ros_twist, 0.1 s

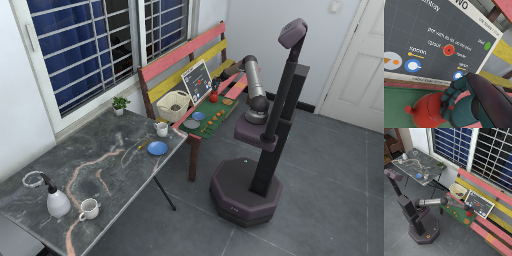R 546 -507 621, -1 0 -100, 87 -50 0, 8, tips 15 35 124, 23 59 125, 6 57 126, -10 43 56, -22 42 50. Base. Camera -159 1415 1771, 33 -71 -62, -88 -47 7

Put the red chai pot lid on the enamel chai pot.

twist: {linear: {x: -0.005, y: 0.001, z: -0.008}, angular: {x: -0.04, y: -0.04, z: 0.00}}
gripper: {position: 0.000}
thumb: {thumb_x: 0.000, thumb_y: 0.000, thumb_z: 0.000}
index: {index_x: 0.000, index_y: 0.000, index_z: 0.000}
middle: {middle_x: 0.000, middle_y: 0.000, middle_z: 0.000}
ring: {ring_x: 0.000, ring_y: 0.000, ring_z: 0.000}
little: {little_x: 0.000, little_y: 0.000, little_z: 0.000}
cmd_vel: {linear: {x: 0.000, y: 0.000}, angular: {z: 0.00}}
